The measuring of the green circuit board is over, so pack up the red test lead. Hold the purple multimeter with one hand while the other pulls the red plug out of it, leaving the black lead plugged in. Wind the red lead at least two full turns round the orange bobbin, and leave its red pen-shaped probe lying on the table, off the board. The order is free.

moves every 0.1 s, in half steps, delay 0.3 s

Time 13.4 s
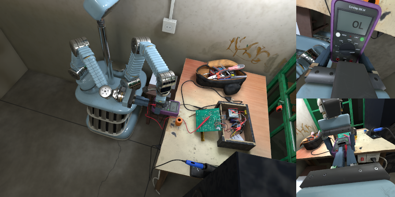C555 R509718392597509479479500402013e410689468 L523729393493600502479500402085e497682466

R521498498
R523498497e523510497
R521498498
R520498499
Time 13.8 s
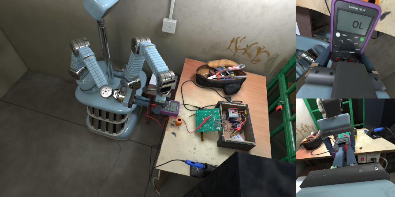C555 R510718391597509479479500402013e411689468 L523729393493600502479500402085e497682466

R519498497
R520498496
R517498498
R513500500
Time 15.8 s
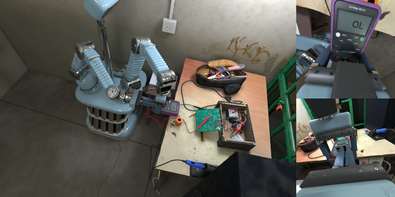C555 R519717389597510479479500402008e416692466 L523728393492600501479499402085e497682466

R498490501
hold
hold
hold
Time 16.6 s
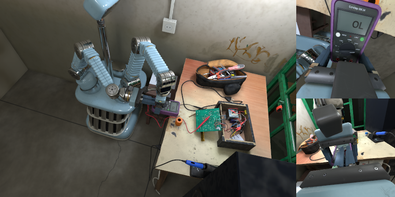C555 R519713389597509479479500402008e416692466 L523729393493600502479500402085e497682466

R454492511e474484518 L502494504
R447492515 L511494508499498498500
R449492515 L525496514499492498500
R458492511 L551498523499484498500
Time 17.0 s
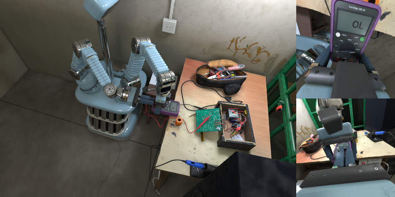C555 R516713390597509479479500402008e413691467 L523729393493600502479500402085e497682466

R472494508 L571498532500480500500
R487496505 L589498539500476500500
L597498542499472498500
L599500543499470498500
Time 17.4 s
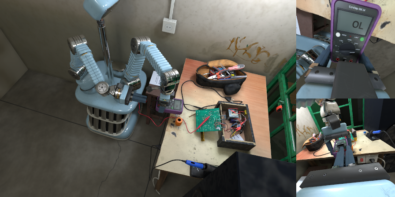C555 R505711392597509479479500402008e407687470 L530729396493600501486500401085e497682466

L600500544499470498500
L598498544501472497500
L595498543501472497500
L595500543501472497500
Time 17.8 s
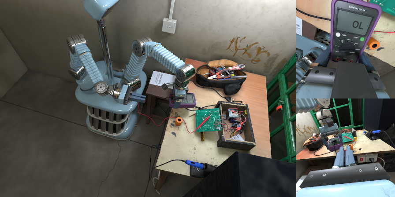C555 R504712393597509479479500402008e405687471 L549730404492600499505499400085e500682464

L592504542500474500500
L585512537500480500500
L572524530499484498500
L555536523
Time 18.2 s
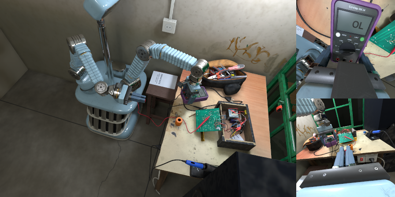C555 R504712393597509479479500402008e405687471 L569730413493600498524500403085e506684459

L544542520
L533540515
L523534510
L513524507
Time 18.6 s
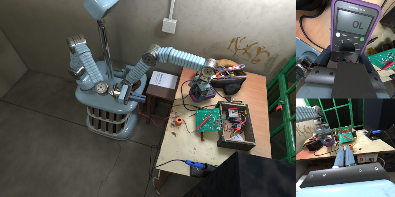C555 R504711393597509479479500402008e405687471 L582736418493600497533499406085e513688453

L507518505
L504510503
L501504502
hold
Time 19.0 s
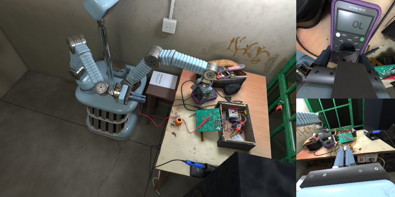C555 R504712393597509479479500402008e405687471 L587744420494600497533499405085e516689452

L499498503
hold
hold
hold
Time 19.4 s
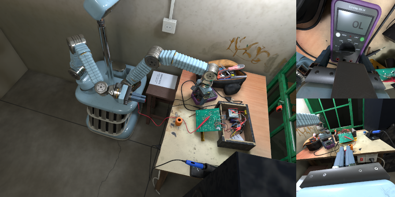C555 R504711393597509479479500402008e405687471 L587745420494600497533499406085e517689451

L499496503
hold
hold
hold
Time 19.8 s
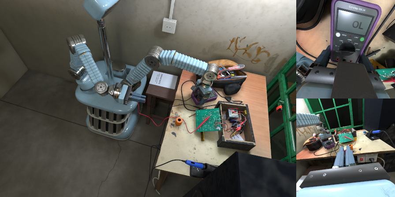C555 R504712393597509479479500402008e405687471 L587745420493600497533500406085e517690451

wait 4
L498496501500500500510
hold
hold
hold
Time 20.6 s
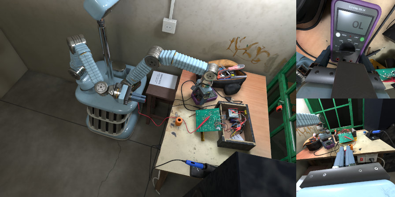C555 R504711393597509479479500402008e405687471 L587745420494600497533499406085e517689451

L499496503
L499492503
L499484503
L498466501
L500450500
L498436496
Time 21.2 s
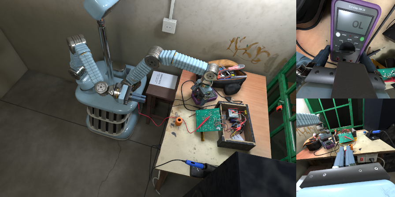C555 R504711393597509479479500402008e405687471 L587745420493600497533499406094e517690451

L495432491501498497490
L491436475501496493500
L487450457499494489485
L481466431498490483500
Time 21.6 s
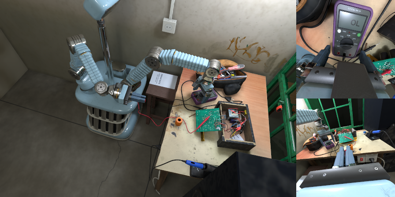C555 R504712393597509479479500402008e405687471 L587737419494600497533499406094e518690451

L477478413498488479485
L471486402499486476500
L472488400498486474486
L473490401499486476500
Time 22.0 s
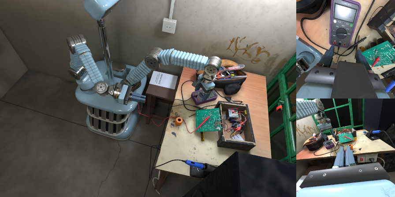C555 R504711393597509479479500402008e405687471 L585727411501600497537497407070e517690449

L472490404497488477490
L472492408497490481500
L474492416498492483497
L479494430499494489500
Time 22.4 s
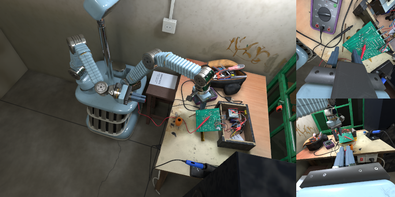C555 R504711393597509479479500402008e405687471 L580725391518598497544490411042e515690446

L482494444499496494500
L488496464
L492498480
hold
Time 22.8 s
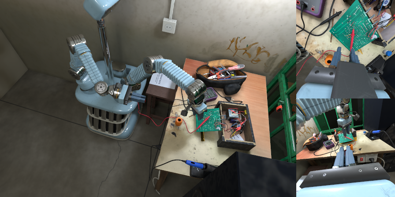C555 R504712393597509479479500402008e405687471 L575724374529596498548484414029e515692438

L497496499
hold
hold
hold
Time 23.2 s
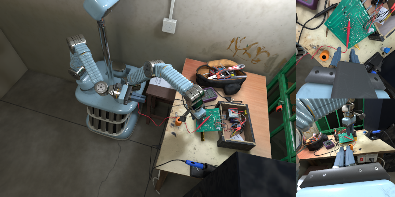C555 R504712393597509479479500402008e405687471 L573724368530595498549483414029e516694434

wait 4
L500496504
hold
hold
hold
L503504501497498495500
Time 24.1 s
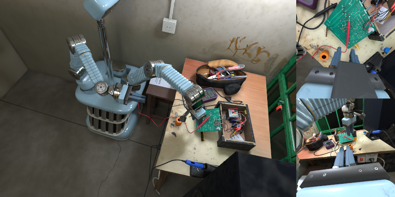C555 R504712393597509479479500402008e405687471 L573724368530595498549483414029e516694434

L506514499495494491500
L512528498492488484500
L517540498490484481500
L515540499491486482500
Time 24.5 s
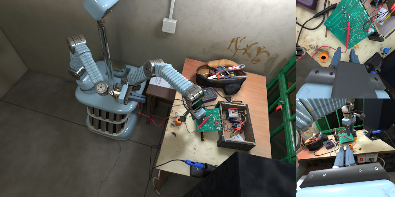C555 R504712393597509479479500402008e405687471 L574725368532595497549481415029e516694434

L513534500493490488500
L513526500
L512522501
L507514501
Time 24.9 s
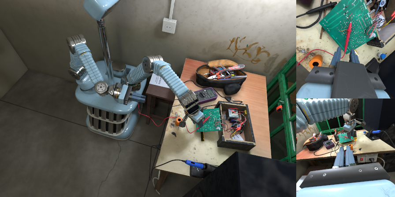C555 R504711393597509479479500402008e405687471 L577732368542591496554472421029e514691439

L505510502
hold
hold
hold
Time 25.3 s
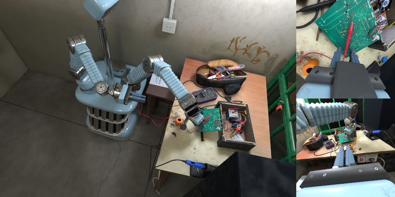C555 R504712393597509479479500402008e405687471 L579738367544590496555469422029e514691440

L499496503500500500471
hold
hold
L498496501
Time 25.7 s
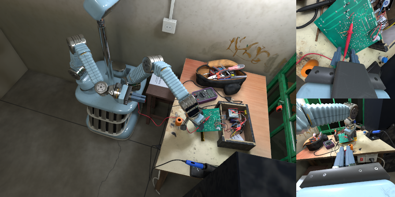C555 R504711393597509479479500402008e405687471 L580738367544590496555469422029e514691439

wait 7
L498496501
hold
hold
L495490503
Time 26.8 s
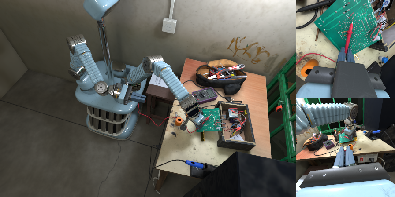C555 R504711393597509479479500402008e405687471 L580738367544590496555469422009e514691439

R496498502 L492482506
R496504502 L486468512500502500500
R496514500 L483456520500506500500
R495532498 L477440533499514498500
R491546496 L471428544499524498500
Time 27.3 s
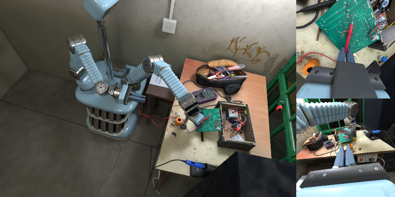C555 R504712393597509479479500402008e405687471 L579736368544590496555469422009e514691440

R491562496 L466420556499536498500
R490570494 L466420563499546498500
R489574492e525516478 L465420566501552497500
R487574493 L462422565501554497500
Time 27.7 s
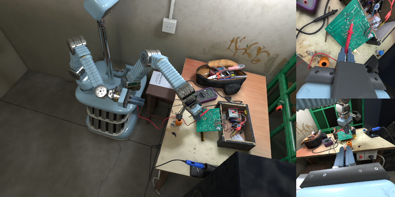C555 R503718392597509479479500402008e406687469 L575727373544589491547469417009e511688447

R487574493 L458432554503554494500e470492568
R487576493 L454444545506554490500
R489576492 L448454530509556484500
R489576492 L442462519510556481500
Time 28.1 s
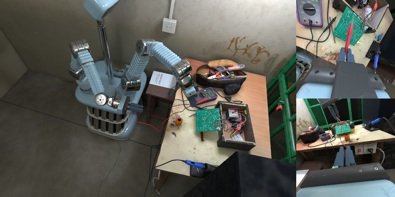C555 R501734390597509479479500402008e410690465 L567710386540588475512468406009e505684464

R488578490e528530467 L441466513512556480500
R487576493e530532466 L440470511512554480500
R489576492e529534464 L440470511512554480500
R487574493e523536463 L440470511511554478500
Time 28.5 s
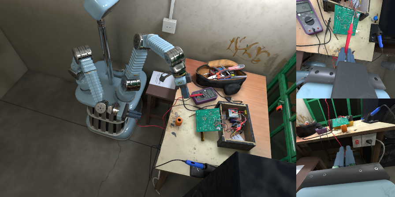C555 R499750388597509479479500402008e414695458 L556702392538586465472475407009e500683476

R487576493e522540461 L440470511511554478500
R487576493e522544461 L440472511512554480500
R489574492 L439472509514554479500
R489572492 L440472507513554477500
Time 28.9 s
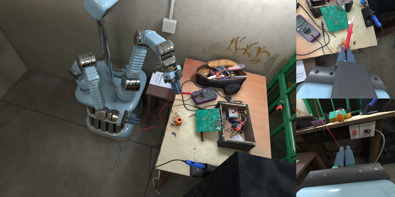C555 R497766386597509479479500402008e419701451 L545696393536583458437489423009e500684484

R489574492 L441476499512554476500
R489570492e518550466 L448480496511550478500
R493546495 L468488494506532486500
L488492499502514495500
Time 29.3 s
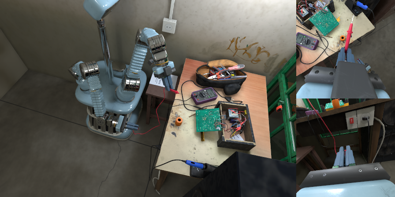C555 R495781384597509479479500402008e423710443 L533691395532582453413506452009e501686488

hold
R499496503 L499496503500500500500
L499498503
hold
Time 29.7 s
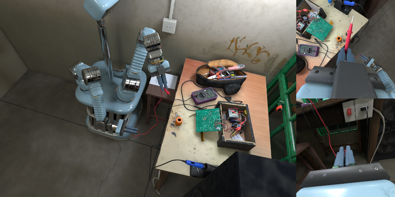C555 R493789383597509479479500402008e425717438 L528690394529581450406516470009e503687489

R497510499 L491496500502508495500
R494538497 L475492491506526486500
R492564493 L459488483510544477500
R493576495e517562468 L453486480511550474500
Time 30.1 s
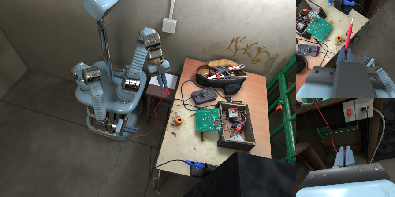C555 R493789383597509479479500402008e425717438 L528690394530581450406516470009e503687489

R496576497e519564472 L451488480510552472500
R501576497e518566475 L450488479510552472500
R504576498e514566475 L450488479510552472500
R505578497e513570477 L452488478511552474500
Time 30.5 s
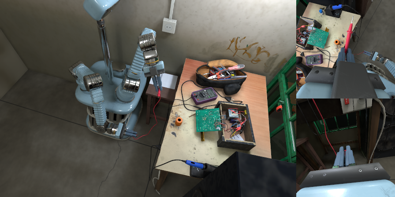C555 R492803382597509479479501402008e427725433 L520688390527580447405532500009e505687487

R506576499e512572480 L452488482511552474500
R506574499e509570484 L451488480511552474500
R506574499e506568486 L452486482510550472500
R506574499e505570488 L451488480510550472500
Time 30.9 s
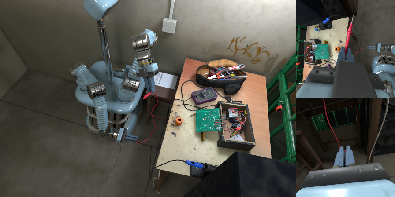C555 R493819381597509479479500402008e430739428 L510686385523580444419548535009e508687483

R506574499e505570493 L452490482510550472500
R504574500 L453490480511552474500
R506570499 L454490481511550474500
R506564499 L458490484510544477500
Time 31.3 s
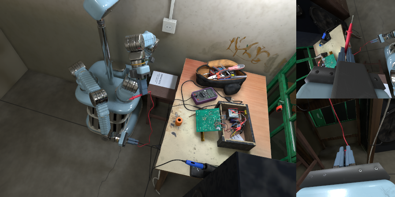C555 R495834381597509479479500402008e431753425 L501685381518580443447557563009e509686476

R504552500 L468490490506534481500
R503536501e502540504 L478492493504524486500
R500518500 L487494498503514492500
hold
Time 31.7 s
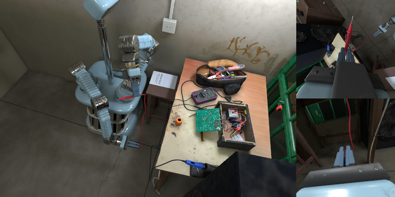C555 R496848381597509479479501402008e431768423 L492683377514582444481557580009e509685469

hold
hold
hold
hold
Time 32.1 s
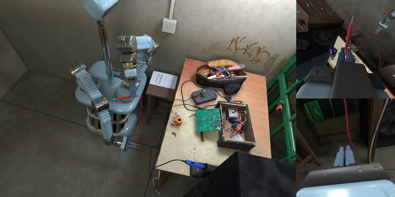C555 R496852380597509479479500402008e431774424 L490683376513582444491557582009e508685466

hold
R500496500
hold
hold
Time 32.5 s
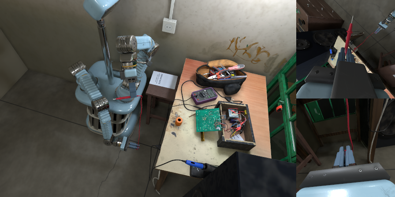C555 R496852380597509479479500402008e431773424 L490683376513582444491557582009e508685466

hold
hold
R500498500498500501523
hold
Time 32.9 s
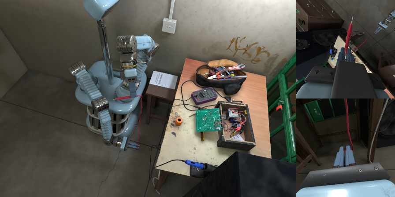C555 R496852380597509479479500402008e431773424 L490683376513582444490557582009e508685466

hold
hold
hold
hold
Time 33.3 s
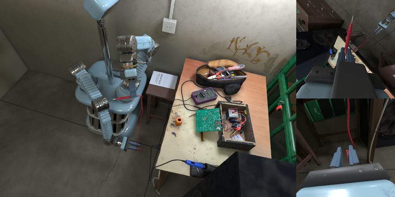C555 R496852380597509479479500402022e431773424 L490683376513582444490557582009e508685466

R496494502
R490492503
R480490506
R468486508
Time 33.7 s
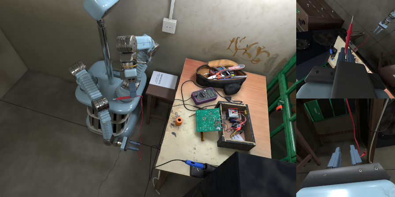C555 R496852380597509479479500402031e431773424 L490683376513582444490557582009e508685466

R454482511
R444476514e488474490
R439472514e488470490
R443462512e487462493 L499500503503500501500
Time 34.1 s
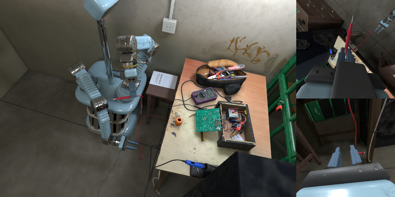C555 R492851381597509478478500402031e430771423 L490683376513582444490557582009e508685466

R447448507501496502500e488450495 L497506504505500502500
R456428503501494506500 L497514504508500503500
R466410500500492509500 L498520505511500503500
R475396495500492509500e496400518 L499530507515500503500
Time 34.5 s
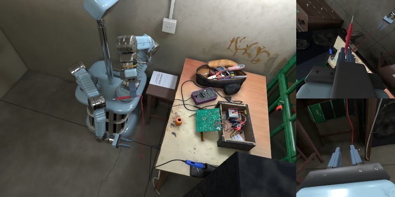C555 R480845384597510478478500402031e427764421 L490684376512583445490556582009e508685466

R478390493499490512500e496398527 L497536508520500503500
R480388492499490512500e494398532 L497542508522500504500
R480388492499490512500e487402536 L497546508525500505500
R480386492501490511500e485406540 L497548508526500507500
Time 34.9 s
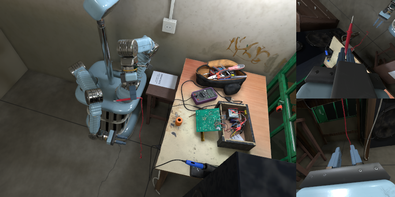C555 R473828383597515483483499401031e425747422 L490689377510587453489548587009e508685465

R480388492501490511500e484414542 L497548508526500507500
R478386493499490512500e482420543 L497548508525500505500
R478388493499490512500e479426545 L497548508525500505500
R478390493501490511500e478434543 L498546510525500505500
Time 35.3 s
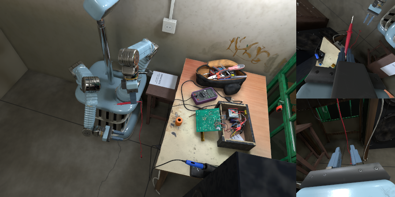C555 R469806382597524490490498401031e423727430 L490699378507595468488532594009e507685462

R478388493501490511500e476442544 L497544508523500506500
R478388493499490512500e477448542 L497538508521500505500
R479388495499490512500e477454537 L497532508518500504500
R478386493499490512500e477460533 L499524507515500503500
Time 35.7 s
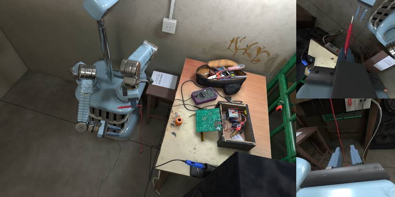C555 R465784380595532496497498400031e419712439 L490709379504599486487515598009e507685459

R478388493501490511500e476468526 L498518505513500502500
R478390493501490511500e477476521 L497510504508500503500
R479388495501490511500e479480516 L497504504
R479386495499492512500e480486508 L499500503
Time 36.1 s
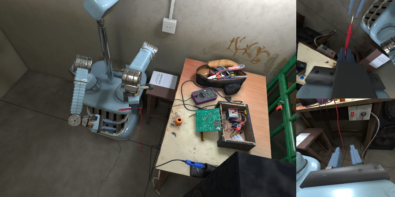C555 R461762378592540502504498400031e415702447 L490716380501600498487502599009e506685455

R484390495500492509500e480490501
R491400496499494507500e485496497
R504410498500494504500
R515420503499496503500
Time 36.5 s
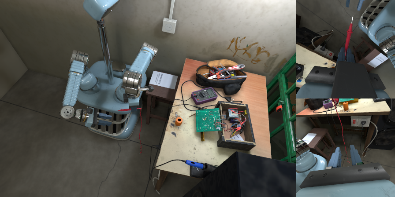C555 R457740377588547508510499400031e410697451 L489717381500600500487500599009e506685454

R522432504
R523442506500500500500
R521454505
R514466504
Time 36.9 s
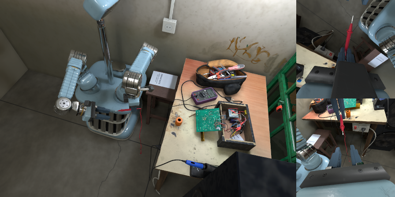C555 R458723377586550511513500401031e407697450 L489717381500600500487500599009e506685454

R508480503
hold
hold
hold
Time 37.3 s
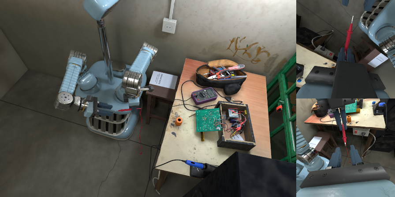C555 R462716377585551511513500401031e407697450 L489717381500600500487500599009e506685454

hold
hold
R497498504
hold
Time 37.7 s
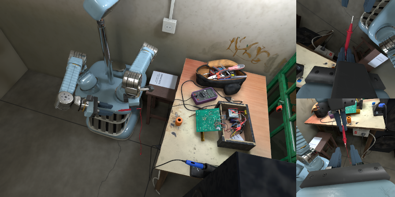C555 R462715377586550511513500401031e407697449 L489717381500600500487500599009e506685454

hold
R499496503
hold
hold
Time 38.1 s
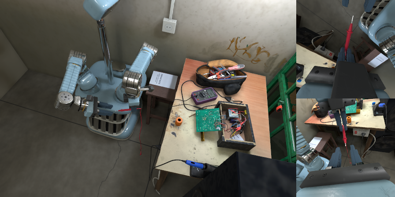C555 R462715377586550511513500401031e407697450 L489717381500600500487500599009e506685454

E499500
E485500
E459500
E424500
